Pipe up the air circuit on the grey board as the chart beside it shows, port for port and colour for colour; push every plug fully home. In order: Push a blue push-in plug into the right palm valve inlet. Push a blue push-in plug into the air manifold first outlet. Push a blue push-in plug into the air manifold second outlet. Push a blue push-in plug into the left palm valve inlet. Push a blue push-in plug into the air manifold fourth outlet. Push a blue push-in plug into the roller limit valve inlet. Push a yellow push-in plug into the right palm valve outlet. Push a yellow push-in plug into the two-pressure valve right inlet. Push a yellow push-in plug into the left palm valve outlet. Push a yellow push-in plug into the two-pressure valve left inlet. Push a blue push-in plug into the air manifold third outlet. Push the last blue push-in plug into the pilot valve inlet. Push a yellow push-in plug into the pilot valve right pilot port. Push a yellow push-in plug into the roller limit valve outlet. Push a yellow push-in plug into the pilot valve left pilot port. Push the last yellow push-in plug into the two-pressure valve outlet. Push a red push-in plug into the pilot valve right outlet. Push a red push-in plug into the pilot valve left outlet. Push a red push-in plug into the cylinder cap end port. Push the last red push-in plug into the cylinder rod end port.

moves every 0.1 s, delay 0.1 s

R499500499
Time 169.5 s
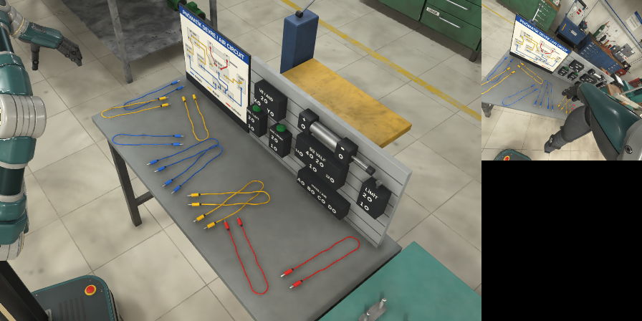C548 R367686520501600499593499535096t515488623i521606624m504606625r487607622l472604602e375664439

Rm500498500
Ri498500500m500481499r500489501l500498501
Ri496500500m500456485r500458494l502476507
Ri495500500m502445462r502437467l506446496
Rm502459456r503450448l507439468
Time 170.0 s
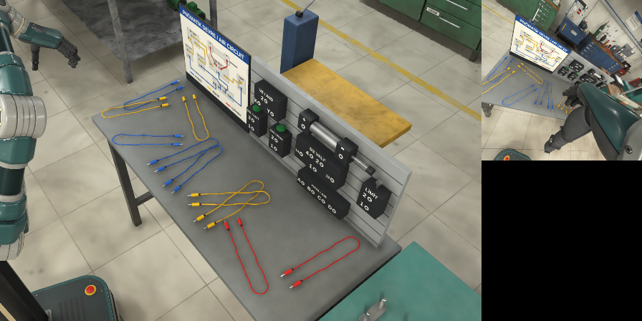C548 R367686520501600499594500535086t515488623i518605624m504572617r487576620l473589608e376664439

Ri498500500m502483469l505462455
Rl501489465
Rm500499494l500500486
Rm500500496r500500495l501500495
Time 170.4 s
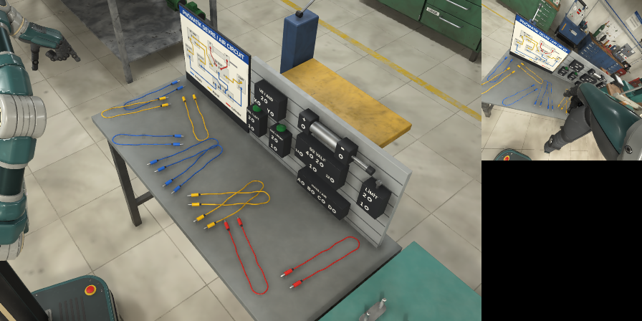C548 R367686520501600499594500535072t515488623i515605624m506544578r490540571l478538564e376664439

R499497500l501501497
R499491500r500501497l500501497e500492500
R498483500l500501499e500483500
R498476499e499477500
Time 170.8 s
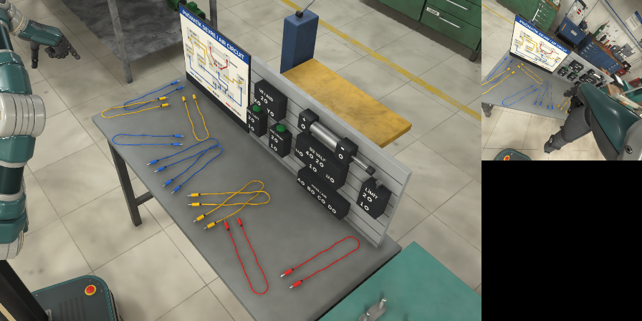C548 R368684520501600499594500535072t515488623i515605624m506544575r490540566l479539560e375663439

R498473499e498477501
R498475500e498478501
R498478500e499479501
R497479500e499479501
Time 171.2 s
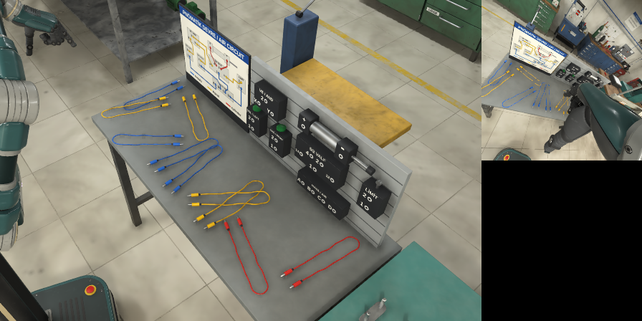C548 R368673520500600500594500535072t515488623i515605624m506544575r490541566l479539560e375654439

R497479500e499479500
R497480500e499479500
R497484500e501479500
R497491500e503484499
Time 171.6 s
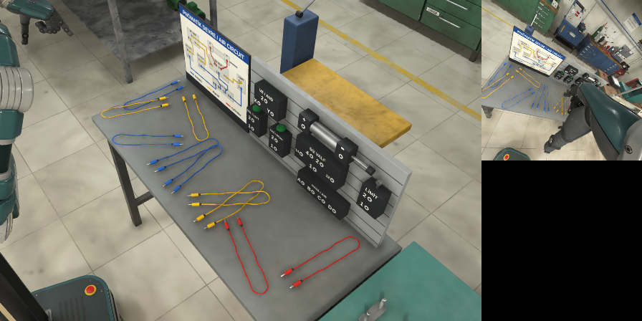C548 R368664520500600499594500535072t515488623i515605624m506544575r490541566l479539560e375645439

hold
hold
hold
R499499499
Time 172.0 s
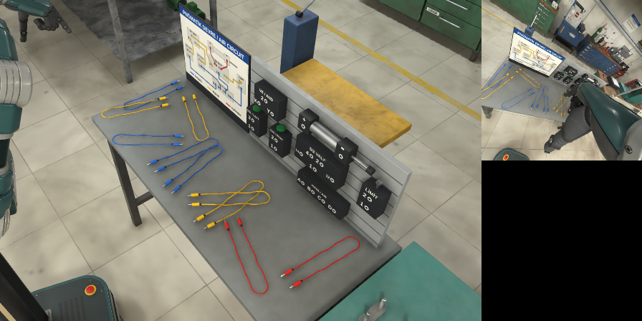C548 R367663520501600499593500535072t515488623i515605624m506544575r490541566l479539560e376641439

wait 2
R501500500501501501500
R503501500502503502500
R506502500504505503500
R508503501505507505500
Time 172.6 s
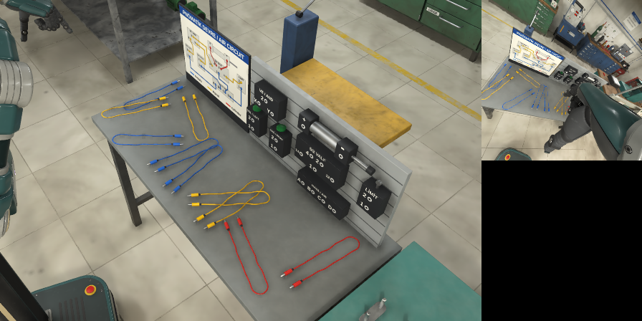C548 R368664521499600501594501533072t515488623i515605624m506544575r490541566l479539560e377641439

R510503501507510506500
R513504501508512507500
R516506501509514509500
R519508501509516511500
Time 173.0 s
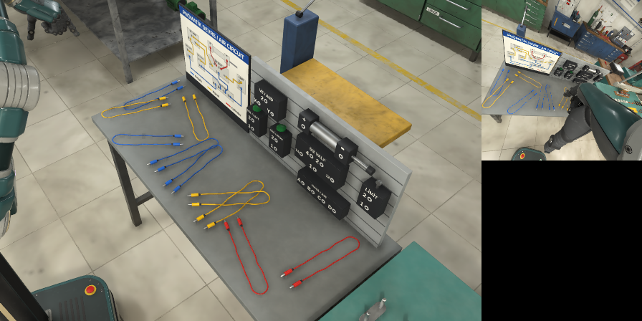C548 R372665522492599511598506521072t515488623i515605624m506544575r490541566l479539560e380642437

R521509501510518512500
R523510501511520512500e523511494
R526512500511522513500
R528515500511525515500
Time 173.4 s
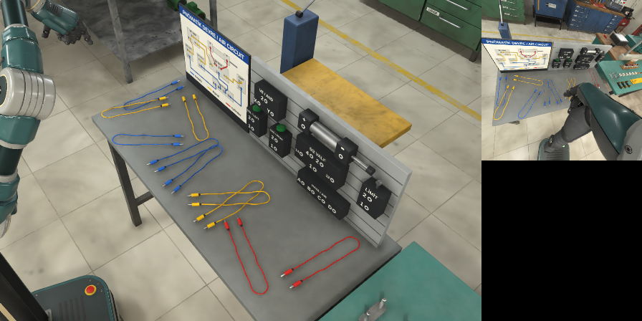C548 R381669523481594529598521498072t515488623i515605624m506544575r490541566l479539560e389645435

R530518499511527516500
R531520498510529517500
R533523496509531518500e528519489
R533527494509533519500e529522488
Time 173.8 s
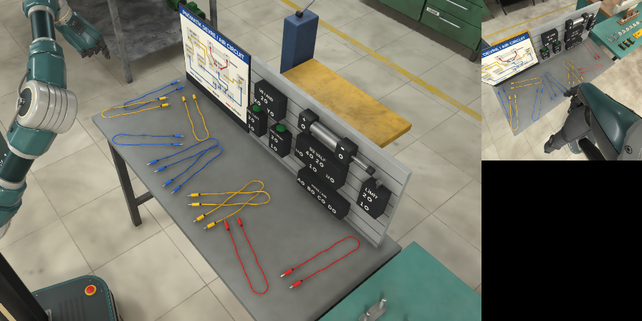C548 R394676524476582552583545467072t515488623i515605624m506544575r490541566l479539560e399651430

R534531492508535519500e528523486
R534534490507536520500e527524485
R532537488505537521500e526526485
R531541485503539522500e525528485
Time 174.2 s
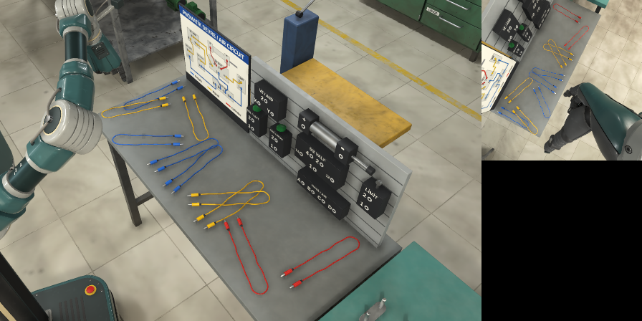C548 R409688521486569571543569442072t515488623i515605624m506544575r490541566l479539560e411660425

R529543483501540521500e523529484
R526546481500540521500e522529483
R522548479498541522500e520530482
R518550476496541523500e518531482
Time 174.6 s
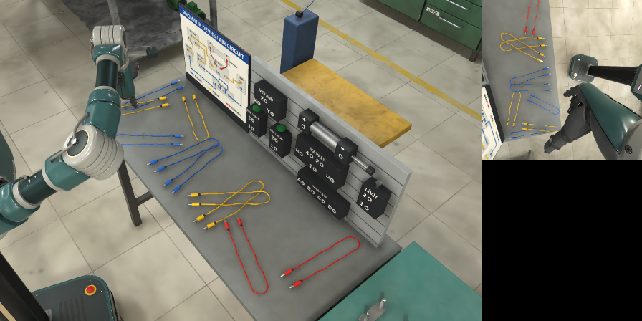C548 R423706515508565575484575436072t515488623i515606624m506544575r490541566l479539560e421672417

R513551475494540522500e516532482
R509551474492540522500e514532481
R504551473491539522500e513533481
R500550472489538521500e510531480
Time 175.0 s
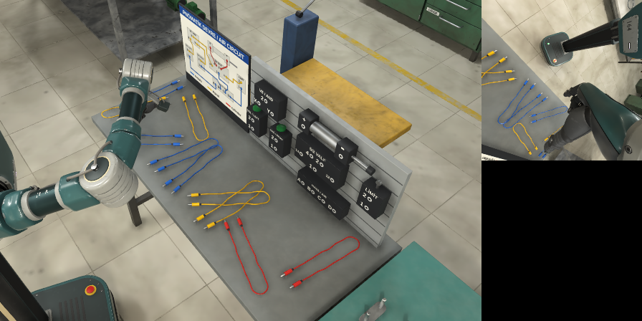C548 R431730502527578556424553463072t515488623i515606624m506544575r490541566l479539560e429688407

R496547472488537521500e508530481
R492544473487536520500e506529481
R489542474486534520500e504527480
R486539475486532519500e503527483
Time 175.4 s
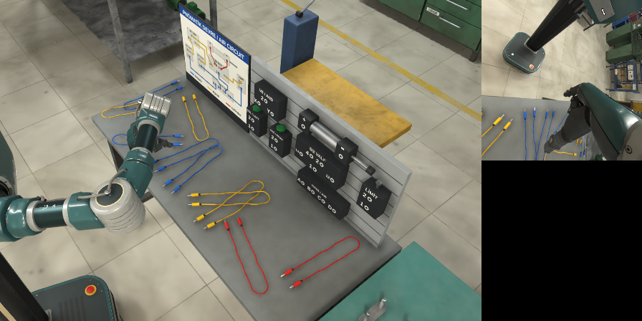C548 R429751489524594526403524504072t515488623i515606624m506544575r490541566l479539560e431700399

R485535476485531518500e501524481
R484532478485529517500e500524482
R483529479486526516500e499520483
R483525482486523515500e499520485
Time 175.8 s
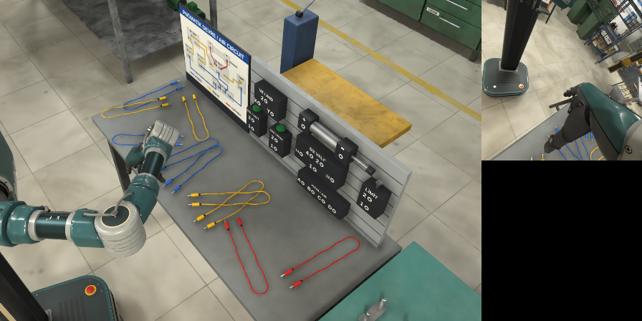C548 R424764479507600502408506539072t515488623i515606624m506544575r490541566l479539560e432708393

R483521484487521514500e499518487
R484519486488519513500e498514487
R485516487488517511500e497514488
R487512489490514509500
